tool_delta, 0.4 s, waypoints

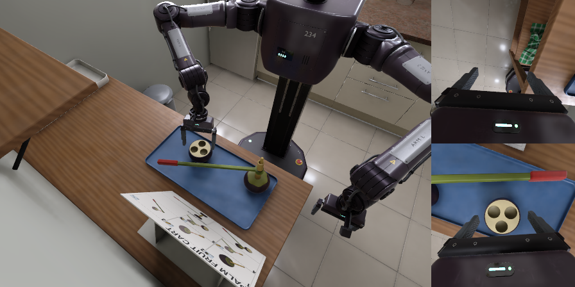R -92 793 559, -6 94 -34, -98 0 19, 110. L 371 821 255, 0 100 0, -86 0 50, 110. Base. Camera 881, -2 82 58, 100 3 0

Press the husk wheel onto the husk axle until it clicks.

R498499510500500501500 L500500500500500500500 B500500500
